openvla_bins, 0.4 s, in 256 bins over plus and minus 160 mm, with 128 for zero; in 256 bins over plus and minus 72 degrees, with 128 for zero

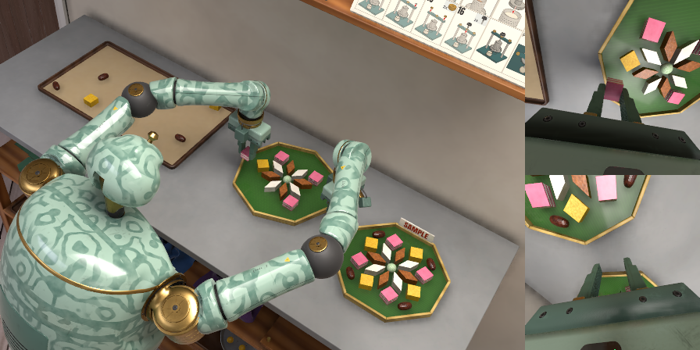R 195 96 1663, -8 67 74, -76 44 -48, 40. L -43 -64 1780, -8 66 75, 79 50 -35, 26. Base. Camera 1377, 8 -66 -74

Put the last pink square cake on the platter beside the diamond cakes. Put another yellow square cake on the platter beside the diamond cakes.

191 167 100 126 138 139 93 147 147 113 128 128 128 58 128 128 128
